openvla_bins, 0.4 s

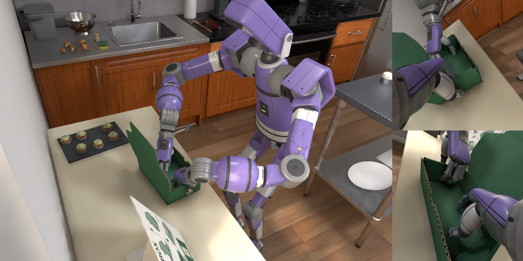R -123 164 1276, -5 80 60, -18 58 -79, 51, tips 15 14 123, 21 80 125, 4 80 125, -12 80 122. L -38 228 1175, -4 81 59, 60 49 -63, 11, tips 15 -36 123, 21 -61 126, 4 -62 125, -12 -65 121. Base. Camera 1772, 5 -80 -60

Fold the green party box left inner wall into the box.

128 126 127 127 128 129 148 128 126 129 128 129 129 128 129 129 128 128 128 128 128 128 128 128 128 0 128 127 128 128 129 128 128 129 128 128 128 128 128 128 128
